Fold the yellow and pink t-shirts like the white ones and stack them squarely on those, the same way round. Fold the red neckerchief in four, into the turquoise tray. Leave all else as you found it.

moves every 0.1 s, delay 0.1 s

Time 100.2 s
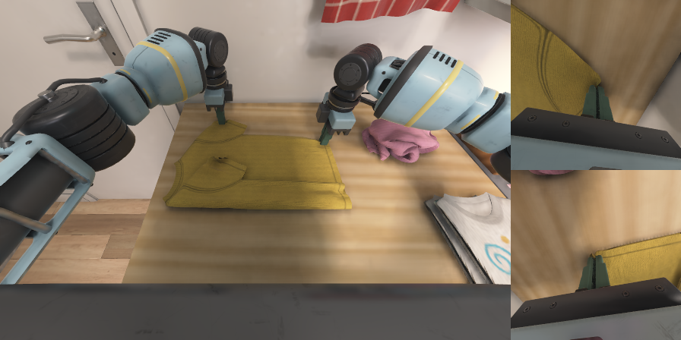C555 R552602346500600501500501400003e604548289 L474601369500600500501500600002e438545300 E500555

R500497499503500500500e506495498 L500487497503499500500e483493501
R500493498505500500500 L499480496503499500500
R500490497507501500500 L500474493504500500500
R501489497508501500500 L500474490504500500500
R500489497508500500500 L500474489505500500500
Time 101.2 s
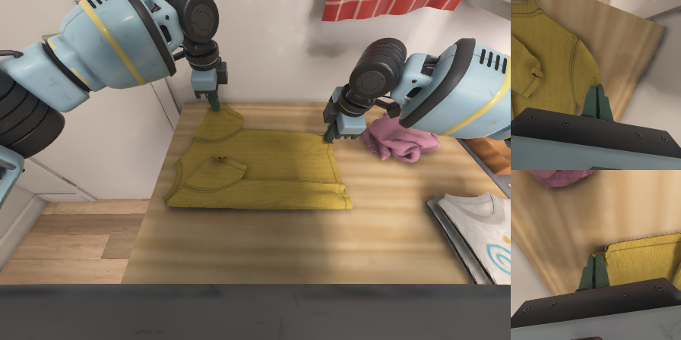C555 R552593341500597525499525403002e614543282 L474578356500599516500484599002e416536298 E500555

R501495492507500500500 L500487475504500500500
R500496492507500500500 L501490474504500500500
R500497492507500500500 L501491473504500500500
R500497491507500500500 L500492472504500500500
R501498491507500500500 L500495472504500499500
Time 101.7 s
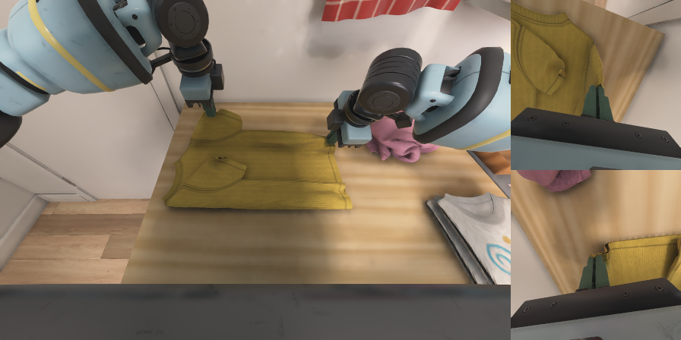C555 R552591337500593538499538407002e619543278 L474572341500597524500476597002e406534294 E500555

R500499491507500500500 L500497471504500500500
R500500491507500500500 L500501471504500500500e487498494
R500500491507500500500e506499494 L501503471504500500500
R500501491507500500500 L500505471503500500500
R500501491507500500500 L500505472503500500500
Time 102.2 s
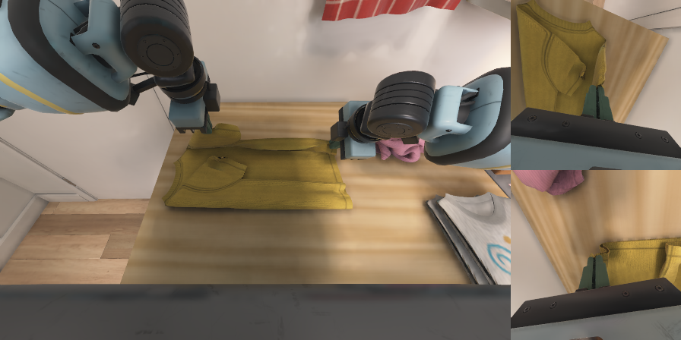C555 R552590332500587550500550413002e623544274 L474572325500595532500468595002e399533291 E500555

R501503491508500499500 L500507473504500500500
R501503492508500499500 L501509473505500500500
R500504492509500500500 L500513474506500500500
R500505492510500500500 L500516475506500500500
R500506493508500500500 L500519478504500500500
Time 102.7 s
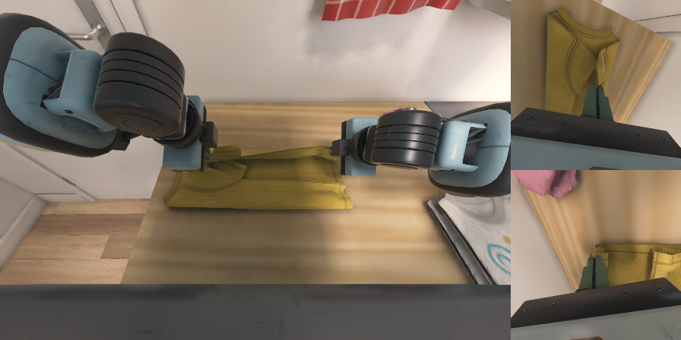C555 R552592327500578563500563422002e626547271 L474578311500591542500458591002e397537290 E500555

R500507494505500500500 L501521481502500500500
R500508496 L500523484e500510500
R500508496 L500525487e501510500
R500508497 L500524490
R500508498 L500522493
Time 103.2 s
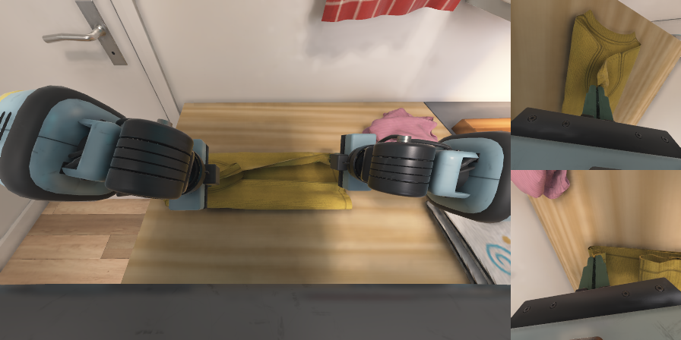C555 R552596325500575567500567425002e627550270 L474591303500590543500457590002e397543290 E500555

R500505499 L500516496
R500503500 L500511498
hold
R500501500
hold
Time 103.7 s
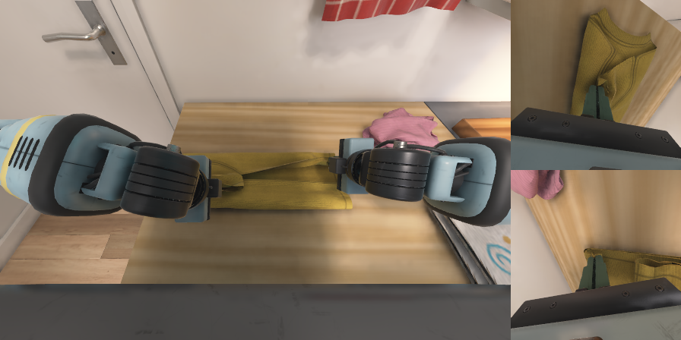C555 R552598325500575566500566425002e626551270 L474595302501590543500457590002e397546290 E500555

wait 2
R500499500501500500510 L500500500501500500504
R500499500501500500504
R500500500500500500505 L500500500500500500507
R500500499
R500498499500500500504 L500499499499500500506
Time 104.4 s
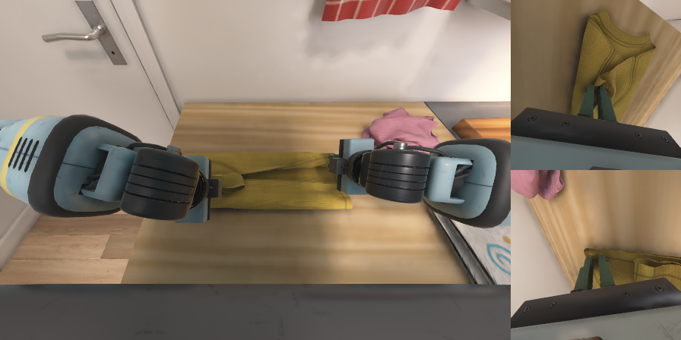C555 R552598324500574567500567426012e626551269 L474595302501590544500456590010e397546290 E500555

R500497498 L500498498498500500500
R500496495499500500509 L500496497496500500506
R500494487494500501500 L500494493492500500500
R499491479488500500504 L500491489488500500504
R498490476484501500500 L499489490487501500500
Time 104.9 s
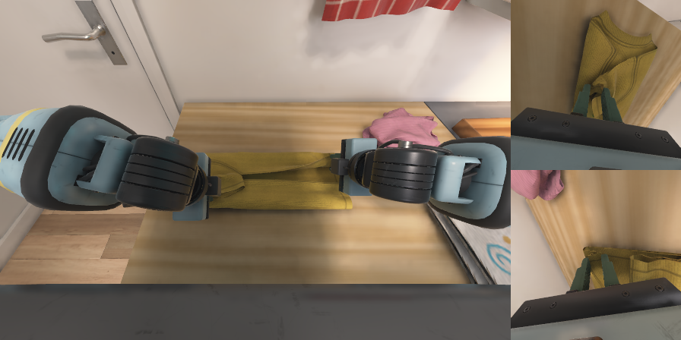C555 R552596322500577564500564423021e627550269 L474594300500593537500463593022e397545290 E500555

R496490477482501500500e497484507 L499488495488502500500
R493489481483503502500 L499488501490504501500
R490488485484506503505 L499489506492507502504
R485488488485510504500 L499489510493510502500
R482487490486513505500 L499489513494513502500
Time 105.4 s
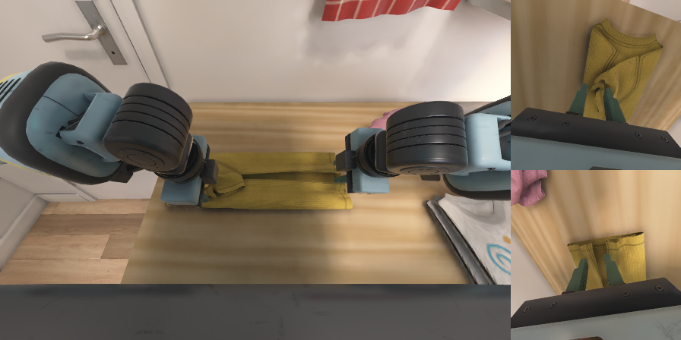C555 R548589310500593536492536407030e622542275 L473587299500599517508483598030e396541290 E500555

R480488491488514504500 L499490515495515502500
R479490493490515504500 L500491516496516502503
R479492496491515504500 L500493516497516502500
R480493499492515503503 L500494517497515501500
R479494500493515502500 L500495517497515501500
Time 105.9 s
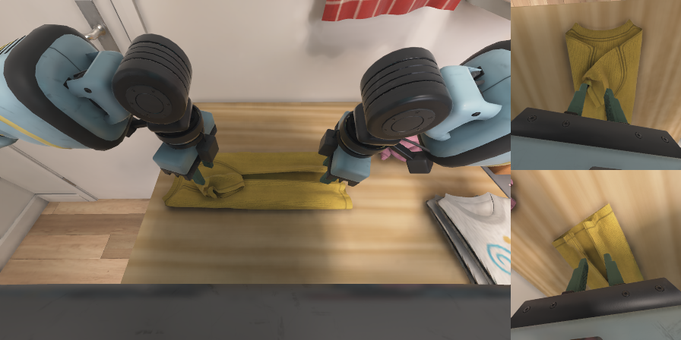C555 R539584307500598518467517407030e614541283 L473582306500600509533492594033e397539291 E500555

R478494501494515502500 L500495518497515501500
R478494501494516502500e478494513 L500496520498516501500e506495503
R477494502494516502500 L501496521498517501503
R475495502495517502500 L501497522498517501500
R474496502496517501503 L501497522498517500500
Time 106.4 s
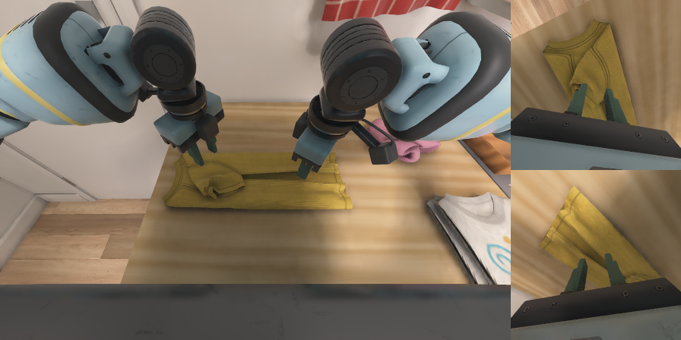C555 R525580307500600505438504422033e599538292 L474580318500600503562498578036e401537293 E500555

R473497503497517501500 L501497522498517500500
R473497503497517501500 L501498522499518500500
R472498503498518500500 L502499522500518500500
R471499503499517500500 L501499522500517500500
R470500504499517500500 L501500522500517500500
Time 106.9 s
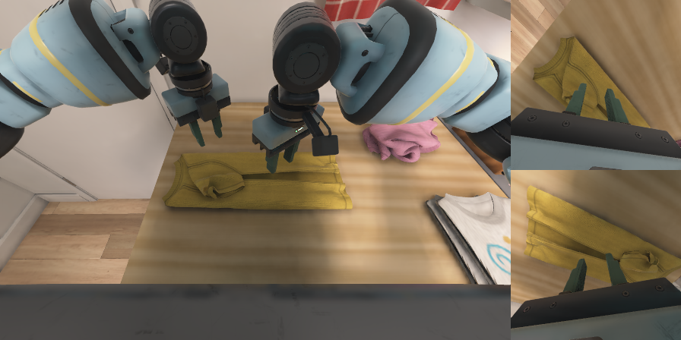C555 R510579309500600500416501446036e583537298 L475579330500600500584500554036e407537295 E500555

R469500504500517501500 L502501522500517500500
R467501505500517501500e469496505 L502502521501517500500
R466502506500517500500e468495504 L502502521501517500500e513496504
R464503507500517500500e466497502 L503502521500518500500
R463503508500517501500 L503503521500517500500
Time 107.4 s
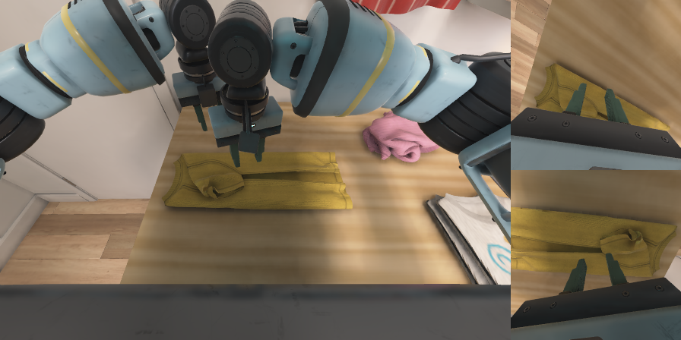C555 R495579311500600500404500472036e570536300 L476579340500600500596500528036e412537297 E500555

R466504508500515501500 L503505519501515500500
R471504507500513500500 L503504517501513500500
R479503504500509500500 L502502512500510500500
R487502502500505500500 L501501507500506500500
R494501502501503500500 L500501503
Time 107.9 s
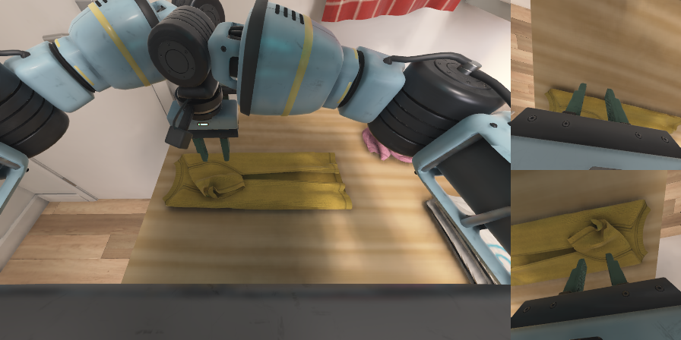C555 R478581315500600499400500499036e552536299 L477581350500600499600500501036e420537299 E500555

L500500501501501500500
R500499500500500501500
hold
L500500500
B497504500
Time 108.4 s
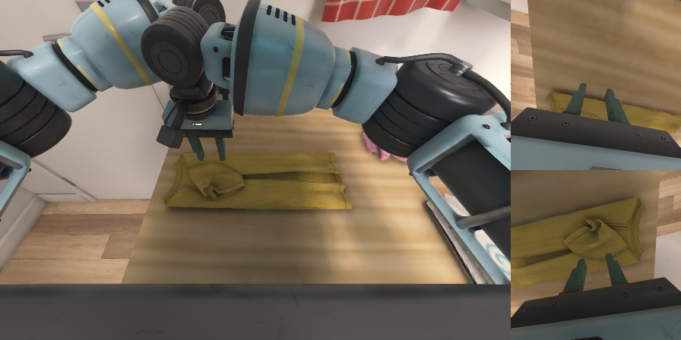C555 R477581316500600500400500501036e551536299 L477581351500600500600500499036e420537299 E500555

B491511500
B484519499
B479526499
B476530499
B475532499
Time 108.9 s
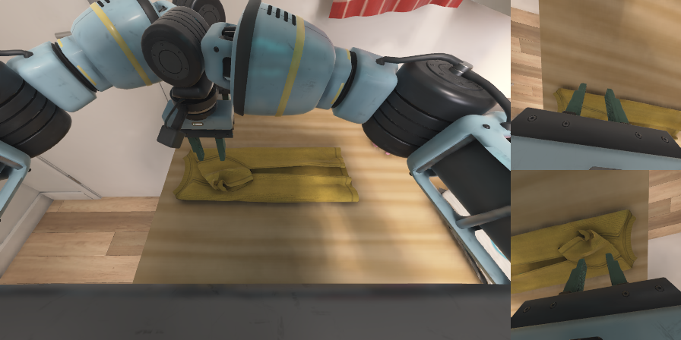C555 R477581316499600500400499500036e551536299 L477581351500600500600500499036e420537299 E500555

B475532499
B477529500
B481523500
B486517500
B493509499
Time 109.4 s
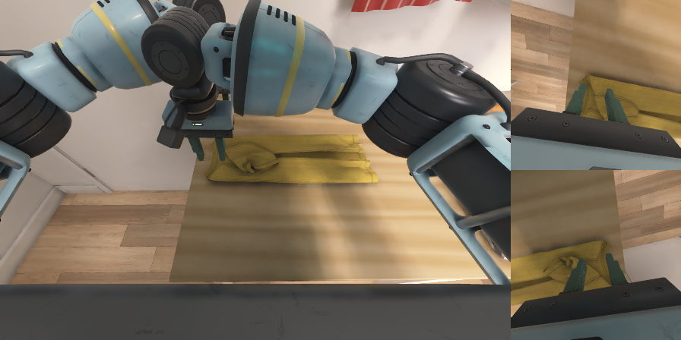C555 R477581316500600500400500500036e552536300 L477581351500600500600500499036e421537299 E500555

R501501501
hold
hold
hold
hold
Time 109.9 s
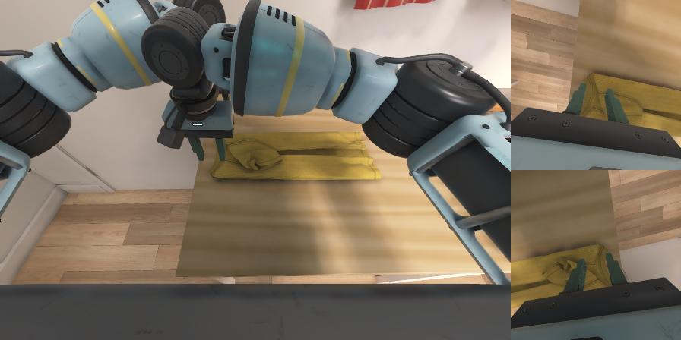C555 R477581316500600500400500500036e551536299 L477581351500600500600500499036e420537299 E500555

hold
hold
R500502500 L500502500
R501506501500500500497 L500505499
R502511502 L501510499
R502515503 L501514499500500500497
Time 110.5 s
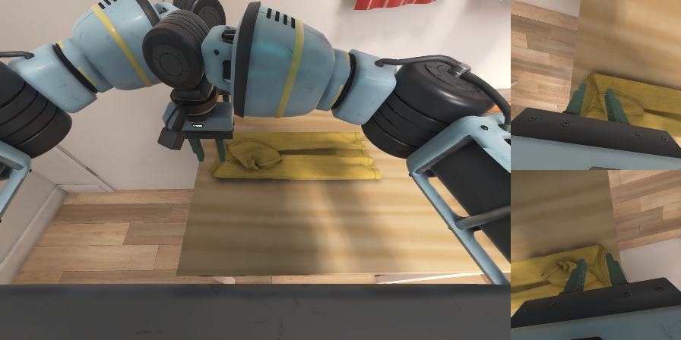C555 R477583316500600500400500500034e552537299 L477582351500600500600500499036e420537299 E500555

R502519503 L501519498
R502522502 L501521498
R501523501 L501522499
R500523501 L500522499500499500500
R500521501 L500520499
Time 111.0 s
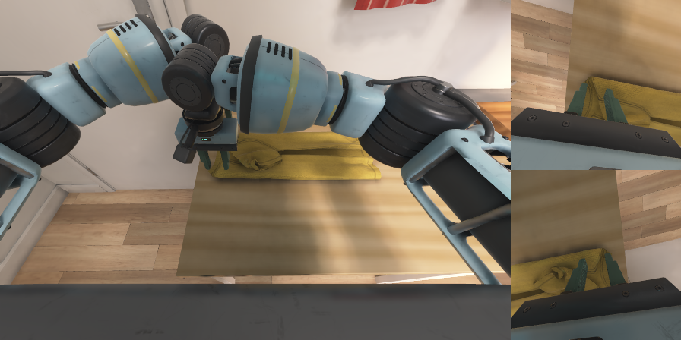C555 R478594317500600500400500500033e553544299 L478593350500600500600500500033e419544299 E500555

R500518500 L500518500
R500512500 L500513501
R500507500 L500508500
R500504500500500500497
R500502500500500500496
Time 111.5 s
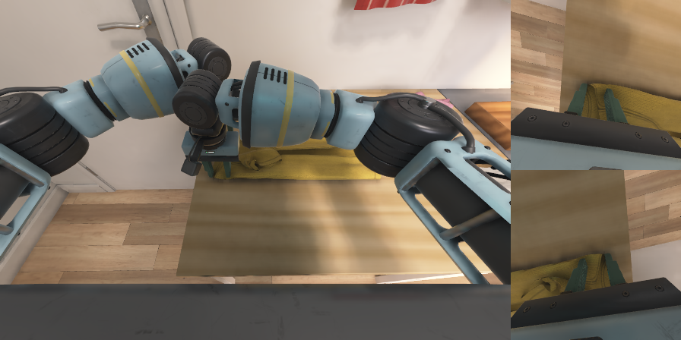C555 R478601317500600500400500500031e553548299 L478600350500600500600500500033e419547298 E500555

hold
R499502500500500500503
hold
hold
hold
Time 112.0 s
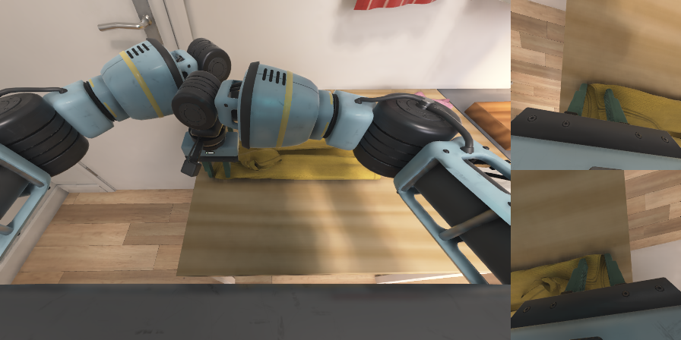C555 R478601317500600500400500500032e553548299 L478600350500600500600500500033e419547298 E500555

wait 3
R501502500500500500494 L500503500500500500494
R502503500500500500490 L501503500500500500490
L501502500499500501500
R501503500499500500495 L501503500499500501495
R502503500 L502503500
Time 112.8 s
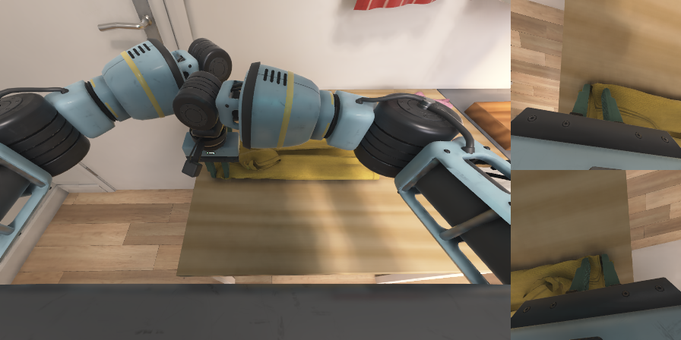C555 R479601317500600500400500500018e553548299 L479600350500600500600500500018e420547299 E500555

R502503500500500501496 L502503500500500500495
R502503500e504498501
R502503500500500500495 L501503500500500500496
R503503500 L502502500
R503503501499500500497 L502503500499500501497
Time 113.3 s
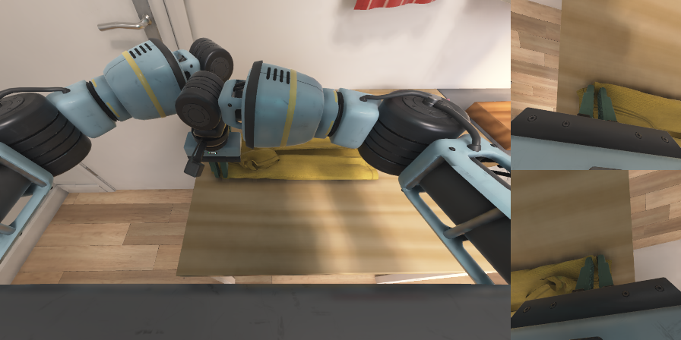C555 R479601317500600501400500500010e554547300 L479600350501600501600499500009e420547299 E500555

R503503501 L502503500
R503503501 L503503500
R503503500 L503503500500501500500
R503503500
hold
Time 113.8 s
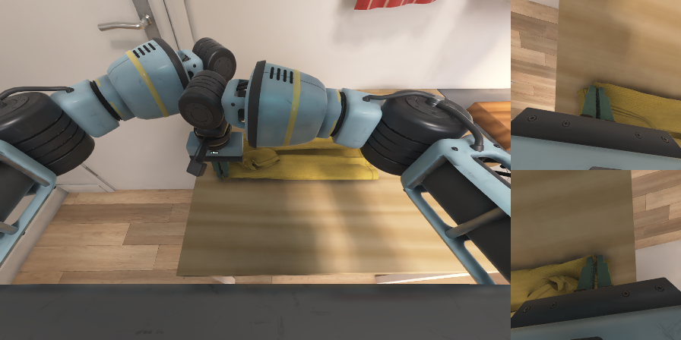C555 R480601317499600500400499500007e556547300 L480600350500600500600500500003e422547299 E500555

hold
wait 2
R502500500500500500500 L501500500e503496502
R502497500500500501500 L502496500500500501500
R502490500500500503500 L502490500500500503495
R501483500500500504500 L502483500500500504500
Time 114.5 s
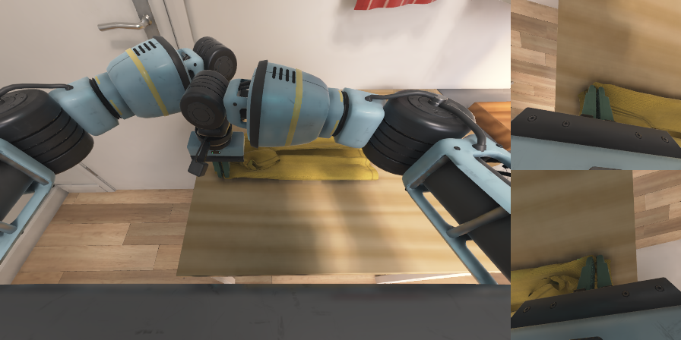C555 R481600317498600500400498500006e557546300 L481599350499600500600501500003e423545299 E500555

R502478500500500505500 L503477500500500506500
R504475500500500506490 L505476500500500507500
R508475500500500507500 L507476500500500507500
R510476500499500508500 L509476500500500508500
R511477500499500508500 L511476500500500508500
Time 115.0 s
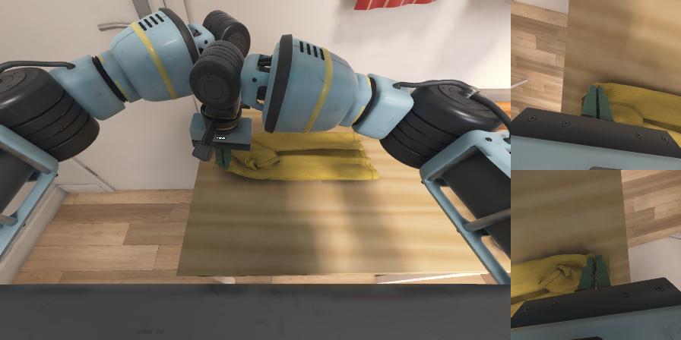C555 R483588317487599500401487500004e566543300 L483587350487599500599513500002e432537300 E500555

R512477500500499508500 L513477500500500508500
R513478500500499508500e525494498 L514478501500500508500
R515479500500500509500 L515479501500500509500e535482496
R515481500500500508500 L514482500500500508500e535481496
R513485500500500507500 L513484500500500507500e531483494
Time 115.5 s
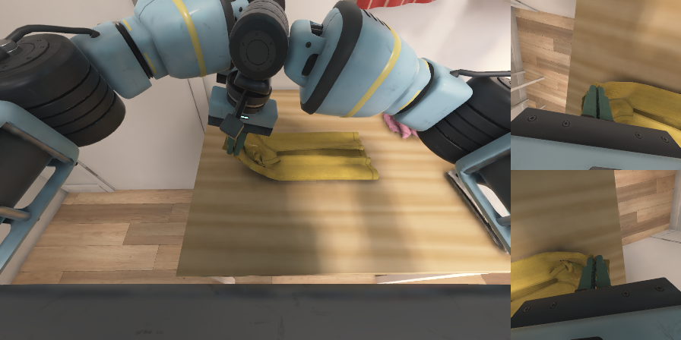C555 R490577317474596500404474500004e577541299 L490576350474596500596526500002e445530300 E500555

R509491500499500505500 L509490500500500505500
R506494500499500503500 L506494500500500503500
hold
L501499500
hold
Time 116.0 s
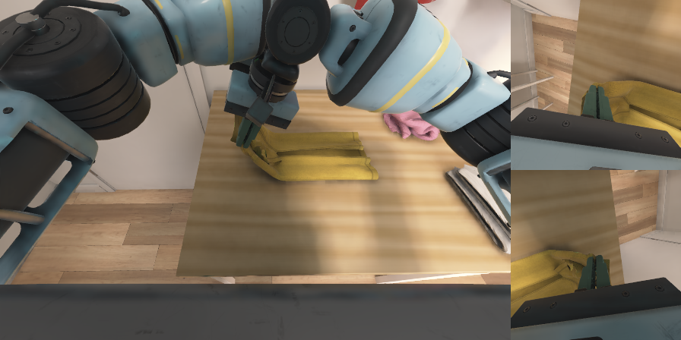C555 R494572317466594500406466500004e584542298 L494571350466594500594534500002e456526297 E500555

hold
hold
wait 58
B500497500
B500492500
B500486500
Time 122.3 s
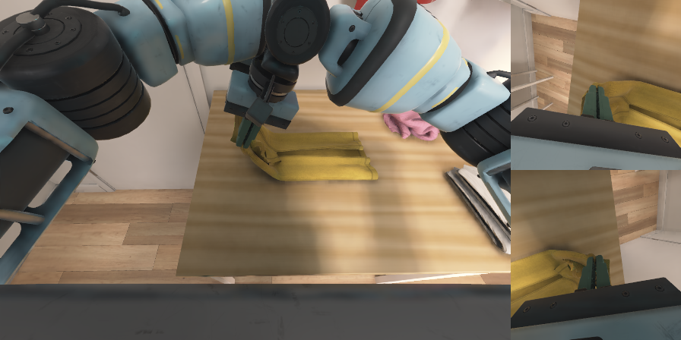C555 R494572317466594500406466500004e584542297 L494571350466594500594534500002e456526297 E500555

B500481500
B500477500
B501473500
R501500500 B501469501
B500467501
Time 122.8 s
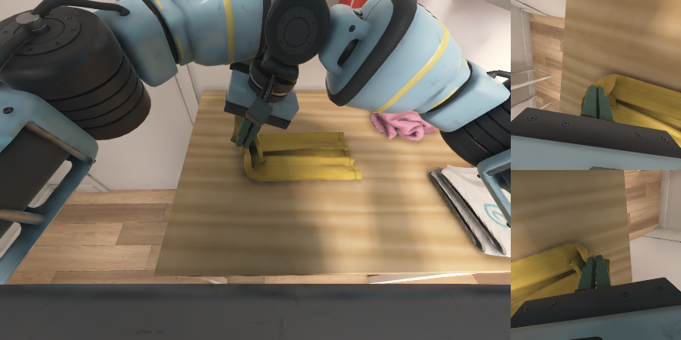C555 R494572317466594500406466500004e584542297 L494571350466594500594534500002e456526297 E500555

B500465500
B500464500
B500463500
B500464500
B500465500
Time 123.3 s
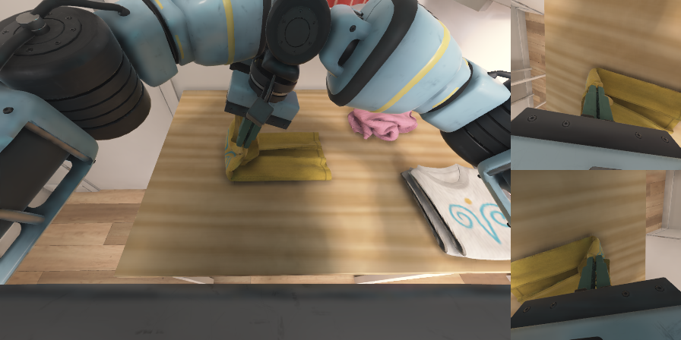C555 R494572317466594500406466500004e584542297 L494571350466594500594534500002e456526297 E500555

B501467501
B501470501
B500473500
B500477500
B500482500
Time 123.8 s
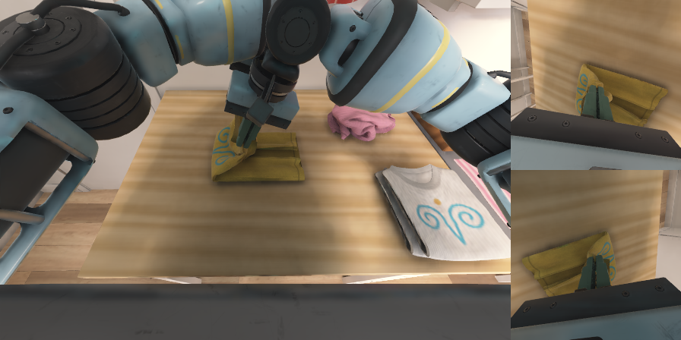C555 R494572317466594499406466500004e582542297 L494571350466594500594534500002e454526297 E500555

B500487500
B500492500
hold
hold
hold
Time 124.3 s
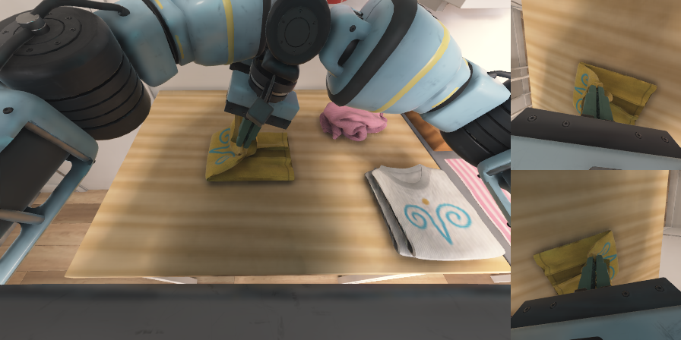C555 R494572317466594500406466500004e584542298 L494571350466594500594534500002e456526297 E500555

hold
hold
hold
hold
R499500499 L499500499 B501499500
R497500497 L497500497 B502498500
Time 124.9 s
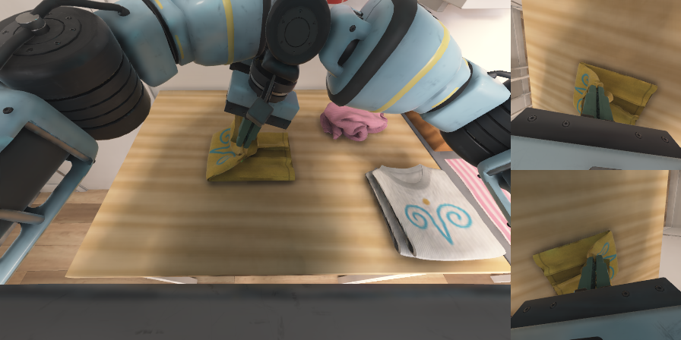C555 R494572317466594500406466500004e584542298 L494571350466594500594534500002e456526298 E500555

R496500496 L495500496 B504496500
R494500495 L494500495 B506494500
R493500494 L493500494 B507493500
R492500492 L493500493 B508491500
R490500490 L491500491 B509490500
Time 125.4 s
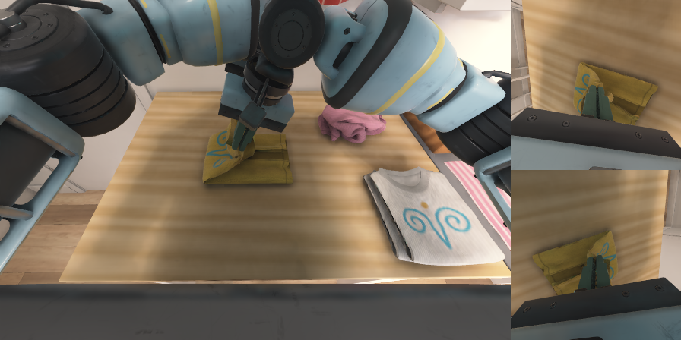C555 R491572314466594500406466500004e582542299 L491571347466594500594534500002e449525299 E500555

R490500490 L490500490 B509490500
R490500490 L489500490 B510489500
R488500489 L488500489 B511489500
R489500489 L489500489 B511489500
R489500490 L489500490 B510489500
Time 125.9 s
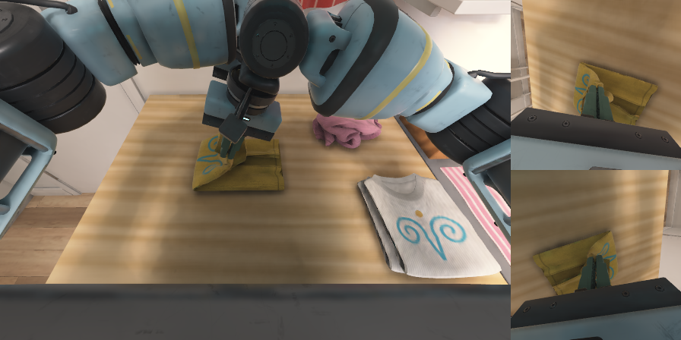C555 R485572309466594500406466500004e577541300 L485571341466594500594534500002e438525300 E500555

R489500490 L489500490 B510489500
R490500490 L490500490 B510489500
R490500491 L491500491 B509490500
R491500492 L492500492 B508491500
R493500493 L493500492 B507493500
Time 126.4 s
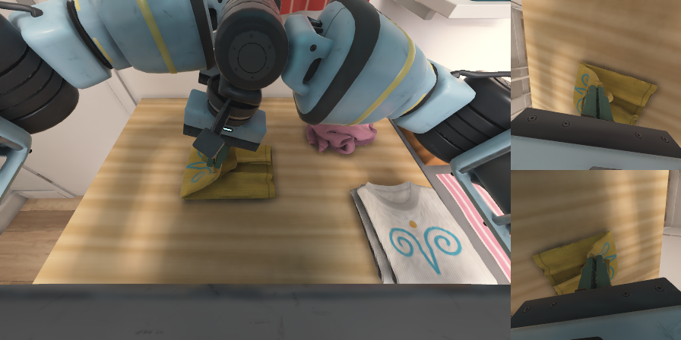C555 R479572303466594500406466500004e572541300 L480571336466594500594534500002e430526299 E500555

R494500494 L494500494 B506494500
R495500496 L495500496e495497499 B504495500
R497500497 L497500498 B502497500
hold
L499500499
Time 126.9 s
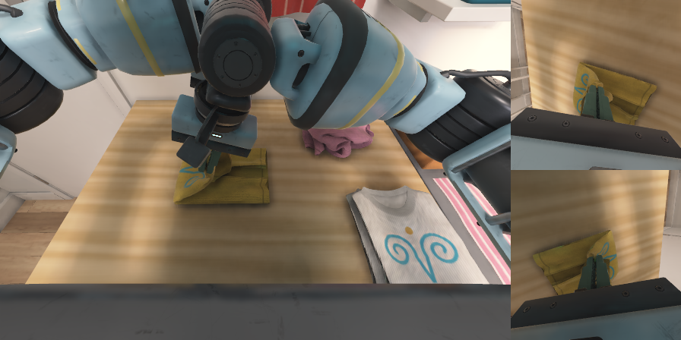C555 R477572301466594500406466500004e570541300 L477571334466594500594534500002e427525299 E500555

hold
hold
hold
R502501500500500501500 L502501500500500501500
R505503500500500503500 L505503500e507495500
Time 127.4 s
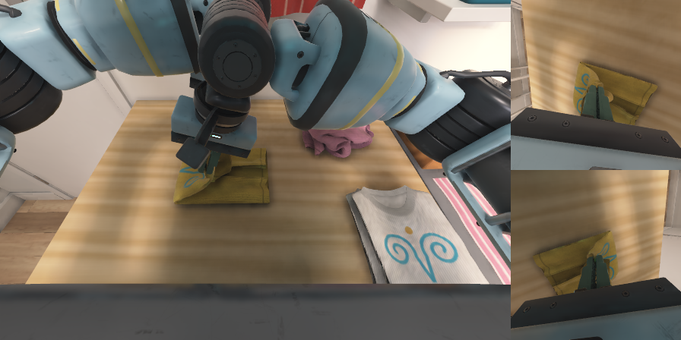C555 R477572301466594500406466500004e570541300 L477571334466594500594534500002e427525299 E500555

R509505500500500505500 L509506500500500503500e512490499
R513507500500500507500 L513507500500500504500e520490500
R516509500500500509500 L516509501500500505500e525497501
R517512500500500510500 L517512501500500506500e526504501
R517513500500500510500 L517514500500501507500
